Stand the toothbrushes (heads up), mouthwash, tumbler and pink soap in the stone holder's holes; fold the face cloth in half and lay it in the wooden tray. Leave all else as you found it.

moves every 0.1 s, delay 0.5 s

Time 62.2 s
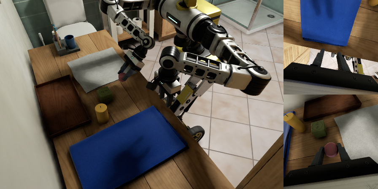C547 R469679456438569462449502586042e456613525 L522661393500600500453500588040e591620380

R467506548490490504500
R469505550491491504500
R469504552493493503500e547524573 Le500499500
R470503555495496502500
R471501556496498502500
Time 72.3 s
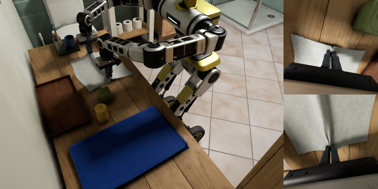C547 R419684520494600496415493447006e459633584 L454684464493600496415492448007e511620420

R486470481494501509500 L486469481495500509500
R484475476494500510500 L483475476494501509500
R482479473494500511500 L481480471493501510500
R480484468494501511500 L479485466493501511500
R479487463493501512500e493494480 L477488463493501512500
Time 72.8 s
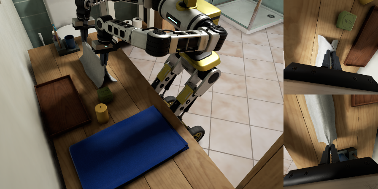C547 R414663514480597488416476450006e458627584 L449662459479597488417476450006e514607418

R477491459492501513500e493497478 L474492459493501512490
R475494457492501514500 L473495456493501513500
R473496455492501515500 L472496454492501513500
R473497454492501515500 L472497453492501514500
R474497453492501515500 L472496453492501514500
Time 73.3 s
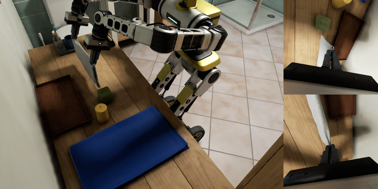C547 R405653499463590478422457455006e454624574 L438653443462590478422456455005e518603414

R474497453492501515500 L472496454492501514500
R474497455492501514500 L472496455493501514500
R474499458492501514500 L473498457493501514500
R475503462492501514500 L474501460493501514500
R476506467493500514500 L474504465493501513500
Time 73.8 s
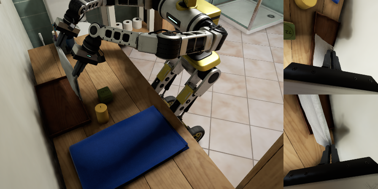C547 R390651474440573467436432464006e451625557 L423651418441574467435432464004e522606408

R477511474494500513500 L474509472493500512500
R477516480494501511500 L476514478494500512500
R480520487495500509500 L480518486495500510500
R486522492496500507500 L484520491496500508500
R493522498 L491521496
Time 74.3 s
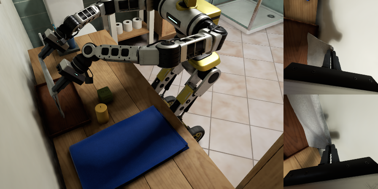C547 R376651452424551459455414476006e452630538 L408651395425552460454415476004e520614406

R500521501500500500500 L498522499
R506521504502500497500 L505521503501500498500
R511523506504500493500 L510522506503500494500
R516524508506500490500 L515524507505500490500
R519525510507500488500 L519525509507500488500
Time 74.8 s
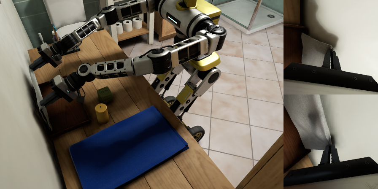C547 R368661445418536456468407483006e456637527 L398660387418537457467407483004e515627413

R521525511507500486500 L522525510508500486500
R522525511508500485500 L523525511508500485500
R523525511508500485500 L523524511508500485500
R523524512508500485500 L523524511508500485500e503497496
R522522511509500485500 L523522511508499484500
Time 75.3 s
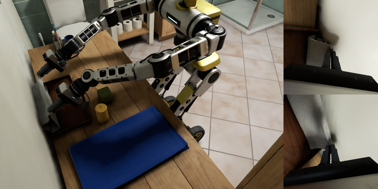C547 R375673448424551460455414476006e455640532 L405673391423550460456413477004e517628409

R521519511509501484500 L523520511508499483500
R521516510509501484500 L521517510509500483500
R519512509508500485500 L519513509509500484500
R514508507506500488500 L514508507507500488500
R509504505504500492500 L509505505504500492500
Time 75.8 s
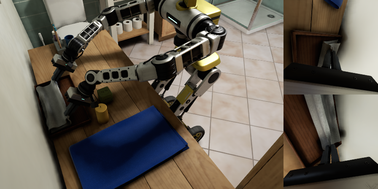C547 R388688455444577470432437463006e454641534 L419687397444577470432436464004e519627406

R504502502502500496500 L505503502
hold
R500500500
hold
R500500501501500500516 L500500500500500500518
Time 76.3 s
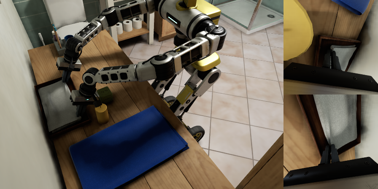C547 R396692459462590479420457458005e455640531 L426692401462590480420457457004e518629408

hold
R500500500
hold
R500499500 L500499501
R502494501 L501494501
R504488502 L504487502
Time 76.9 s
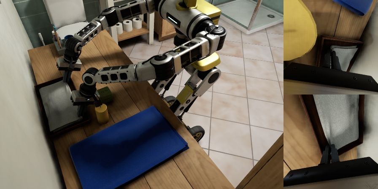C547 R396693459463591481420458457021e455640531 L427693401462591480420457457022e518629408

R508479504500500499500 L509478505501500499500
R514471507501500498500 L514471507501500498500
R520467511502500497500 L520467511502500497500
R526466514502500495520 L526466514503500495520
R532466517503500494500 L532465517503500494500
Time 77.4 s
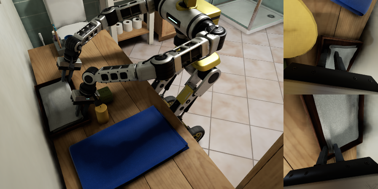C547 R397690459463591481420458457021e454639532 L427690402462591480420458458022e519627407

R537466520504500493540 L537466520504500493540
R540467522504500491534 L541468521504500491534
R540471521505500491540 L540471521504500491538
R530481516504500493534 L529480516504500493500e512485495
R517490509502500496500 L517490509503500496500
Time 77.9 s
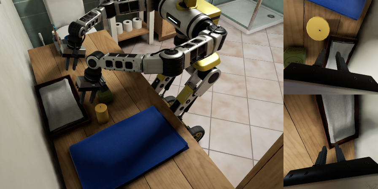C547 R409672466469594484418465456041e451631542 L440672408469594484417465456042e527615399

R507497504 L507497504
R502499501501500499500
hold
hold
hold
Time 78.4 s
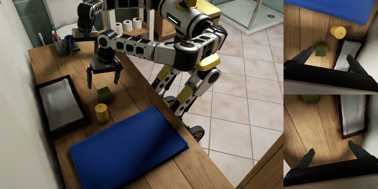C547 R427659475480597489414477454109e451626549 L458659417480598490414478454110e535606395

hold
hold
hold
hold
hold
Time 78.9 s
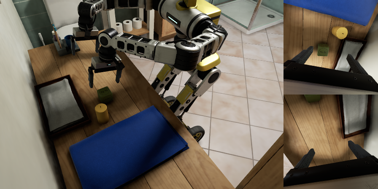C547 R427659475481598490414478454109e451625549 L458659418480598490414478454110e535606395

hold
hold
hold
hold
hold
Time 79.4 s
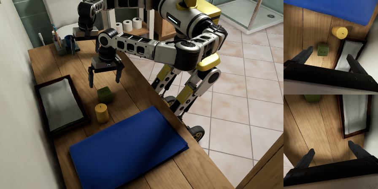C547 R427659475481598490414478454109e451625549 L458659417481598490414478454110e535606395

done
